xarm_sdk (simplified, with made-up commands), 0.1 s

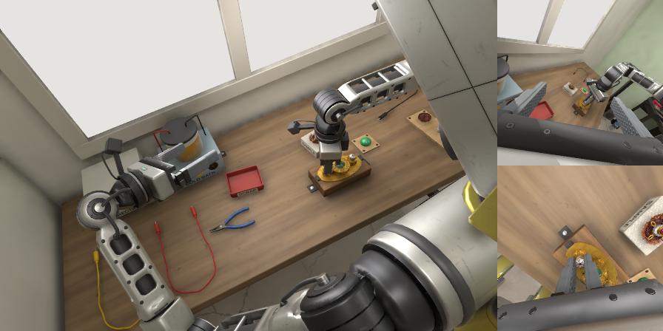R 403 -39 71, 0 0 -100, 83 -56 0, 15. L 458 262 288, 30 -93 -21, -87 -36 34, 110. Base. Camera 4 308 737, 61 -20 -77, -49 -86 -16
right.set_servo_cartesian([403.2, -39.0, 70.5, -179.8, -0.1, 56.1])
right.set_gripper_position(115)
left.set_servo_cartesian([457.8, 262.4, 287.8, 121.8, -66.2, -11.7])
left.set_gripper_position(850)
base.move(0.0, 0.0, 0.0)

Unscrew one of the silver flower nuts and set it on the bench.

right.set_servo_cartesian([402.6, -40.3, 73.5, -179.8, -0.1, 85.3])
right.set_gripper_position(0)
left.set_servo_cartesian([457.4, 262.0, 288.1, 121.9, -66.2, -11.8])
base.move(-0.1, -0.1, 0.0)
